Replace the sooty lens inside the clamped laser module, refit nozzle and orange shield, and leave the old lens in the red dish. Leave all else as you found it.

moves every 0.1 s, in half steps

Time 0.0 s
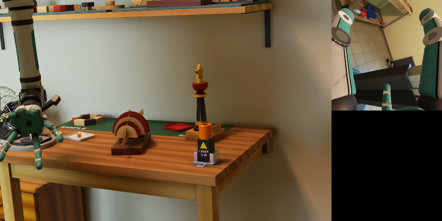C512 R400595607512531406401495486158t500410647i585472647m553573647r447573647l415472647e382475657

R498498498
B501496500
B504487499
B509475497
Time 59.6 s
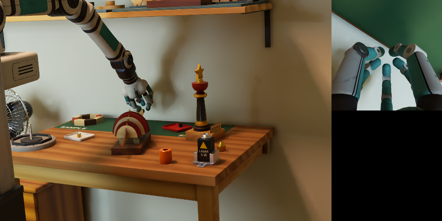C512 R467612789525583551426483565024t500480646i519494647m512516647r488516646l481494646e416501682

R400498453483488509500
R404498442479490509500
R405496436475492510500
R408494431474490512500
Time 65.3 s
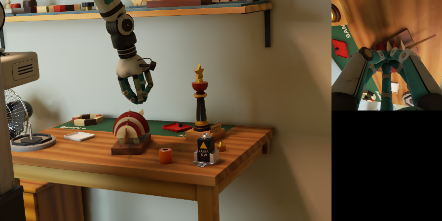C512 R476586688518597516402516511009t500488646i511497647m507510647r492511646l488496647e420442639

R586514432495496495500
R588514431491494497500
R586514432490492500500
R586514432488492504500
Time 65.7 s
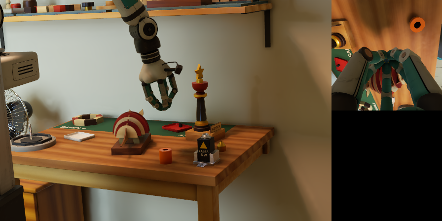C512 R495590673518598512402518505009t500488646i511497647m507510647r492511646l488496647e431447634

R588514431487490510500
R588514431488488514500
R587516434488486516500
R581520437488486516500
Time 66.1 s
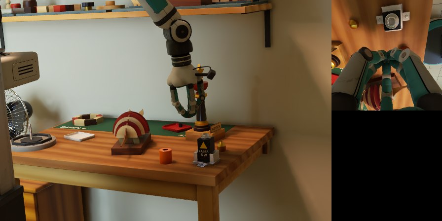C512 R515594658507600504400508495009t500488646i511497647m507510647r492511646l488496647e444458629

R565528449492488513500
R536536470495492509500
R512532486
R501514496i488503493m493489492r508491493l512506492
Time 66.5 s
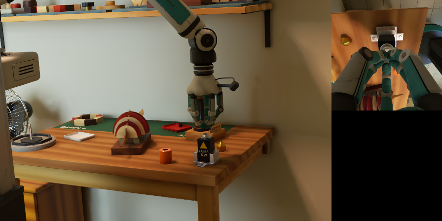C512 R524601650499600500401499488009t500488646i511497647m507510647r492511646l488496647e453470627

hold
hold
hold
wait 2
R496496501
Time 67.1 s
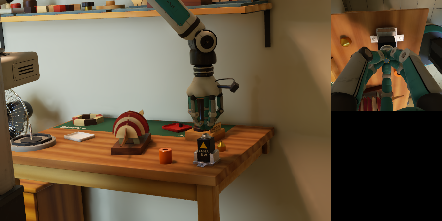C512 R524601651500600500401500488009t500488646i511496647m508509647r492511646l488496647e453470627

hold
hold
hold
R495506497
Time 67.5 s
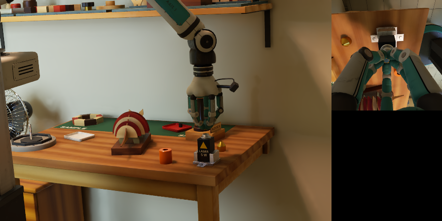C512 R524601651500600500401500488009t500488646i511496647m508509647r492511646l488496647e452470627

R495512497
R498512498
R498508498
R498506498
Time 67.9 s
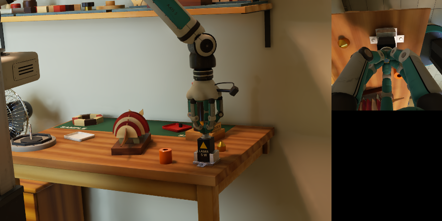C512 R524604651500600500401500488009t500488646i511496647m508509647r492511646l488496647e453471627

R498506498
R498504498
R498504498i489504493m492490493r507490493l512505493
hold
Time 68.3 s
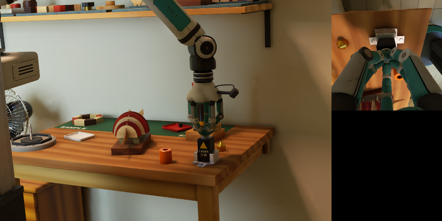C512 R524606650500600500401500488009t500488646i511496647m507510647r492511646l488496647e454472627

R498500498
R496500501
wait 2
Rt500506496i491503495m494492495r505493495l509503495
Rt500502499i497501499m498497499r502497499l503501499
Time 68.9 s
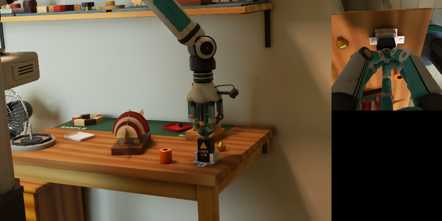C512 R524606650500600500401500488009t500488646i511496646m507510647r492511646l488496647e454473627

Rt500499500i501500500m500501500r500501500l499500500
R498500498m500501500
R498500498m500501499r499501499
Rt500499500i501500500m500501500l499500500
Rt500497500i503499500m502502500r498502500l497499500
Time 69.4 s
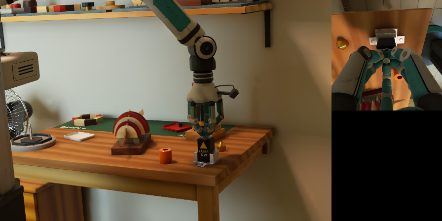C512 R524606651500600500401500488013t500486646i513496647m509511647r491512646l486495647e454473627

Rt500492500i508497499m505507499r496505500l493498499
Rt500490500i513496499m507509499r494508500l490497499
Rt500489500i513496500m507510500r493509500l489497500
Rt500491501i510497501m506508501r494508501l490497501
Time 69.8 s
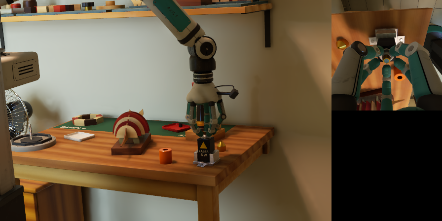C512 R524606651500600500401500488032t500476646i523492646m514519646r486519646l477493646e454473627

Rl494498501
Rt500497500
hold
R498494498
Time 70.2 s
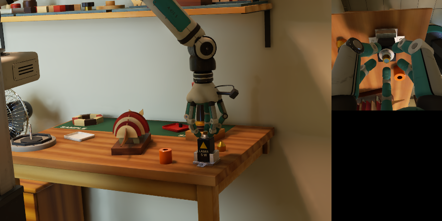C512 R524606651500600500401500488044t500470647i528491647m518524647r482524647l472491647e454473627

R498476500
R503456506
R517452530500496500500
R531464558500492500500
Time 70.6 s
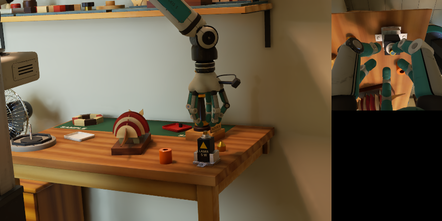C512 R527598655500600500401500486044t500470646i528491647m518524647r482524647l472491647e452470628

R536502577500490500500
R537536583500488500500
R535558582500488500500
R532562574502490500500
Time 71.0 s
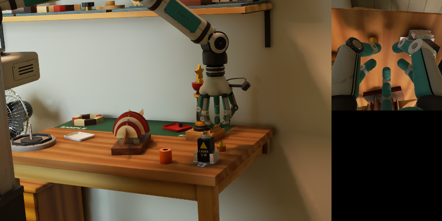C512 R535607673499600500402499478044t500470646i528491647m518524647r482524647l472491647e456487637

R521556555502494498500
R513546534502496498500
R505524517
R501508504
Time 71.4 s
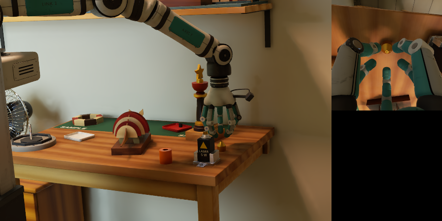C512 R538615680500600500403500475044t500470646i528491647m518524647r482524647l472491647e457504641

hold
R497498496
R498502498t500502500i498500500m499499500r501499500l502500500
R498528498t500503499i496501498m497496498r503497498l505501498
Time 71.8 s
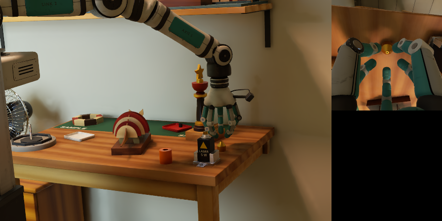C512 R538616680500600500403500475043t500471646i528491647m518524647r483524647l472491647e457504641

R497552496t500506498i492503497m494492497r506492497l509503497
R497554496t500501500i499501500m499499500r501499500l501501500
R500538498t500499501i502500501m501502501l497499501
R498518498
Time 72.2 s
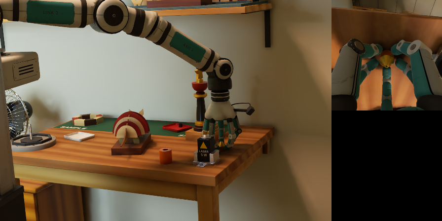C512 R538626680500600500403500475036t500473646i525492646m515520646r485521646l476492646e457515640

Ri502499501
Rr499501500l499500500
hold
R498498498t500502500i499500500m499499500r501499500l501501500
Rt500505500i495501500m497496500r503497500l504501500
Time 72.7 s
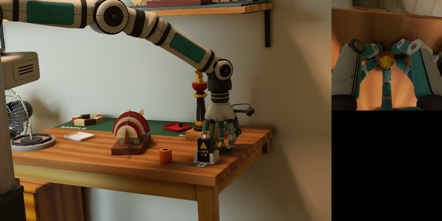C512 R538627680500600500403500475038t500473647i526491646m516522646r484522646l474492646e457516640

hold
Rt500505500i495502500m497496500r503496500l505501500
Rt500505500i495502500m497496500r502496500l505501500
Rt500505500i495502500m497496500r502496500l504502500
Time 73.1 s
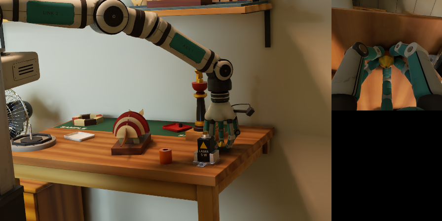C512 R538627680500600500403500475028t500479647i521493647m513518647r487518647l478493647e457516640

Rt500501500i495502500m497496500r500499500l505502500
Rt500501499i499500499m499499499r501499499l501501499
Rt500506497i493502496m495493496r505493496l508502496
Rt500511494i487504492m491488492r509487492l514504492
R498494498t500514493i482506490m489484489r511484490l518506490
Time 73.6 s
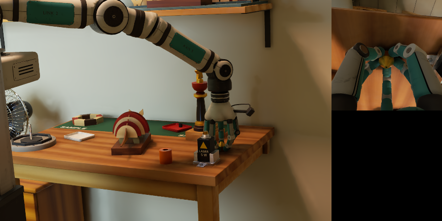C512 R538627680500600500403500475025t500480646i518494646m512516647r488517646l480493646e457516640

R495472497i483506490
R493446491500502500500
R484434472500504500500i484505491
R472432452500504500500
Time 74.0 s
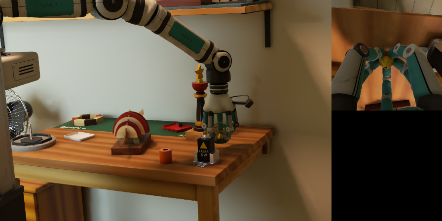C512 R537618677500600500403500477024t500481646i518494646m511516646r488517646l481493646e457503640

R466430437500506500500
R462430425498508500500
R457434418498510500500
R456438416500512502500
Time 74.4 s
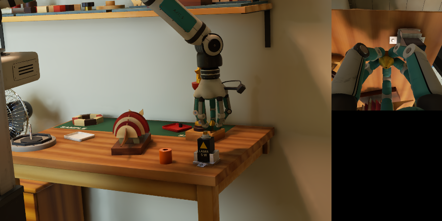C512 R529604662501600500402501483024t500481646i518494646m511516646r488517646l481493646e454477632

R465460429500510502500
R476492453498506500500
R486516476498504500500
R495522491
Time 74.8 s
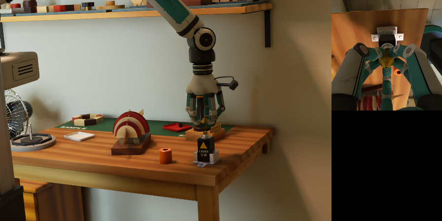C512 R524601651501600500401501488024t500481646i518494646m511516646r488517646l481493646e452469627

R498522498
R496522501
R496516501
hold
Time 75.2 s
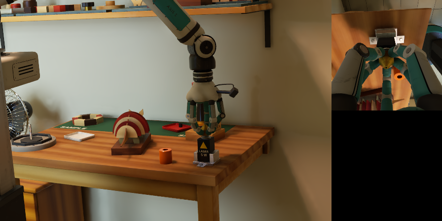C512 R524605651500600500401500488024t500481646i518494646m512516646r488517646l481493646e454472627

hold
hold
R498498498500516500500i484506491m489486490r509485491
R498498498500536500500
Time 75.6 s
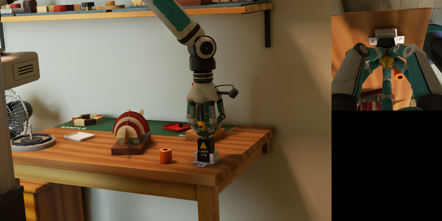C512 R524606650500600500400500493024t500481646i518494646m512515646r488517646l481493646e454472627

R498498498500556500500
R498498500500572500500t500512494i485506492m489487491l516505491
R498498500500586500500
R498498500500598500500
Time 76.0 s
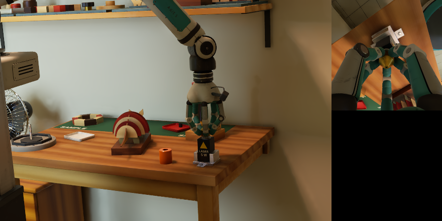C512 R524606650500600500407500536024t500481646i518494646m512516646r488517646l481493646e454473627

R498500500500602500500
R498500500500602500500
R498498500502602500500
R498498498502602500500
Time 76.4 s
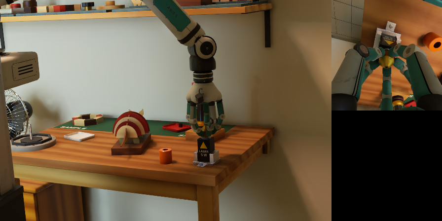C512 R524606650500600500466500594024t500481646i518494646m512516646r488517646l481493646e454473627

R498500498500604500500
R500500500500604500500
R500498500500602500500
R500498498500602500500
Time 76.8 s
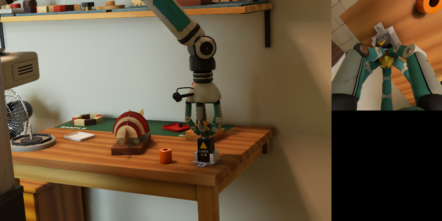C512 R524606651500600500533500594024t500481646i518494646m512516646r488517646l481493646e454473627

R500500498500602500500
R500498498500602500500i485505492r508486492
R500498498500604500500
R500500498500604500500
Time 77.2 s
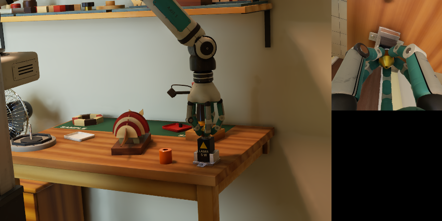C512 R524606651500600500594501535024t500481646i518494646m512516646r488517646l481493646e454473628

R497500496500602498500
R497498496500602498500
R497500496500602500500
R497500496502602500500
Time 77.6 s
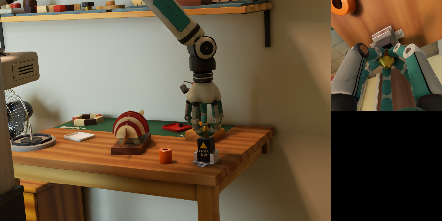C512 R524606651500600500595500469024t500481646i518494646m512516646r488517646l481493646e454473628

R497498496500604500500
R497500496500604500500
R497500496500602500500
R497498496500602500500
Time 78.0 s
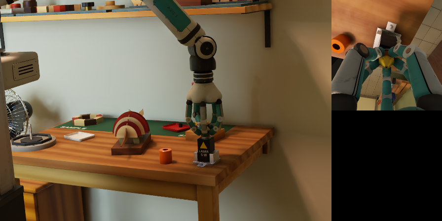C512 R524606651500600500537500407024t500481646i518494646m512516646r488517646l481493646e454473627

R495500497500602500500
R495500497500602500500
R496498499500602500500
R496500499500604500500
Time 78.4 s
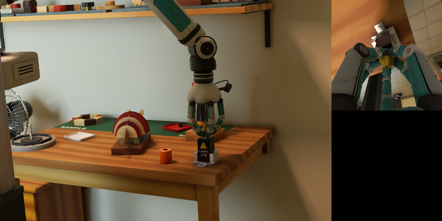C512 R524606651500600500471500404024t500481646i518494646m511516646r488517646l481493646e454473627

R496500499500604500500
R496498499500596500500
R496498499500558500500
R496500499500520500500
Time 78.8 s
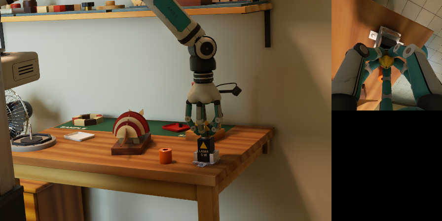C512 R524606650500600500414500449024t500481646i518494646m512516646r488517646l481493646e454473627

hold
hold
R498498498500500500500
hold
hold
Ri485505491m490487491l515506491
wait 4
Ri486505492m490488492r508487492l515506492
R498498498500498500500t500506498i493502497m495494497r504493497l507503497
